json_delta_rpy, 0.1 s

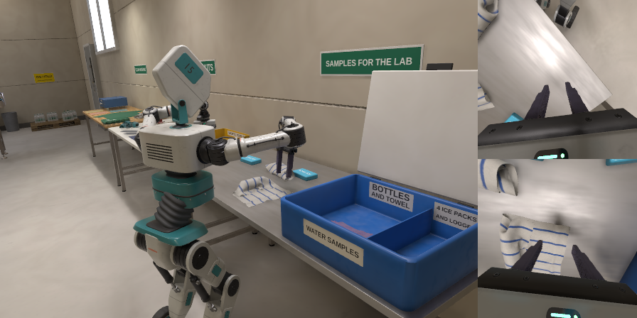R 466 -283 112, -13 6 -99, -41 -91 0, 77. L 493 266 182, 0 0 -100, -57 82 0, 42. Base. Camera -957 -1160 687, 74 61 -28, 62 -79 -7

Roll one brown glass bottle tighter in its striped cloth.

{"right": {"position": {"x": 1.4, "y": 2.4, "z": 0.1}, "rotation": {"roll": 0.0, "pitch": 0.0, "yaw": 0.3}}, "left": {"position": {"x": 1.6, "y": -2.8, "z": 0.0}, "rotation": {"roll": 0.0, "pitch": 0.0, "yaw": -0.5}}, "base": {"forward": 0.0, "left": 0.0, "turn_left": -0.6}}
